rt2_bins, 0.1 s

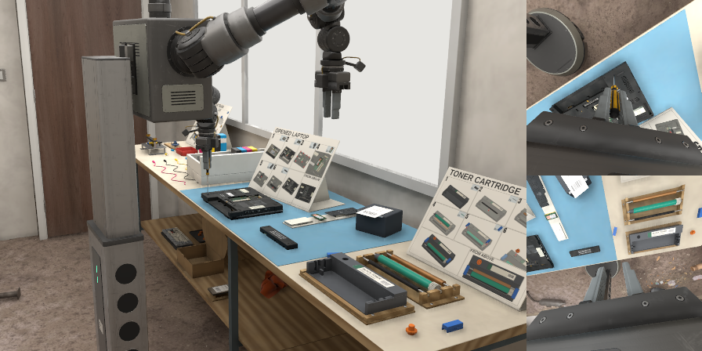R 449 -290 1242, 0 0 -100, -1 -100 0, 30. L 366 423 956, 0 1 -100, 73 68 1, 14. Base. Camera -498 -1609 1457, 47 85 -24, 88 -48 0

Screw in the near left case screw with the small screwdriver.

0 128 128 128 128 128 128 186 128 129 128 128 128 171 255 128 128 128
